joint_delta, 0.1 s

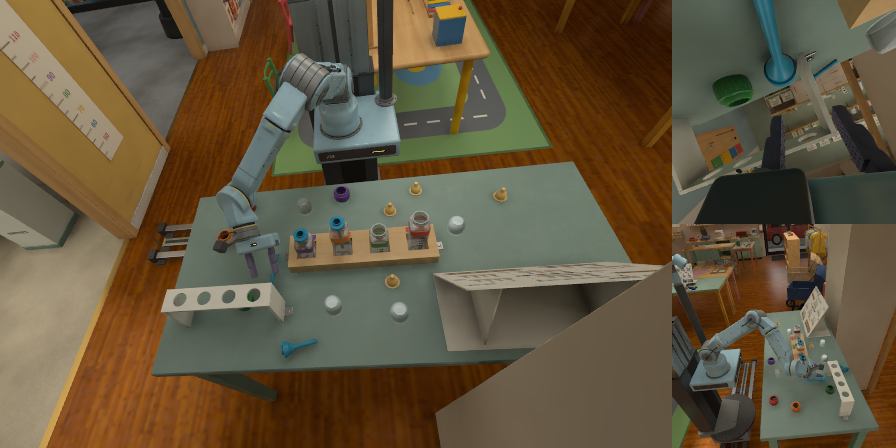R joints 3 52 -37 91 94 61 63, 721 -221 83, 80 16 -57, -4 97 22, 48. Torso joints 496. Base. Camera 1086 76 806, -56 -10 -82, 2 99 -13

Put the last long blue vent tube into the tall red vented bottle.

R494505494513527477513500
